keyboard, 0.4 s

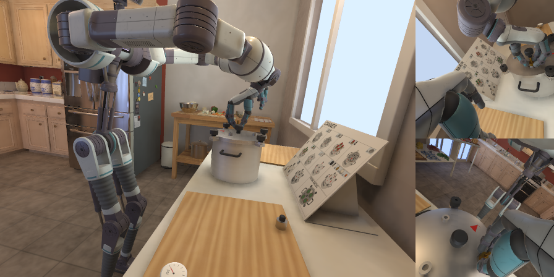R 151 139 896, 4 100 -1, -100 4 3, 10, tips 21 43 154, 34 74 155, 9 74 155. L 275 63 1115, -1 100 0, -45 0 89, 37, tips 21 -19 154, 21 -97 155, 9 -55 93. Base. Camera 1213, 2 24 97, 100 -8 0

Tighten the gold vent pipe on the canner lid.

R> a1 f1 s1 e32 x10 thumb 2 16 -6 index -2 -8 -3 middle -1 -9 -4 L> x1
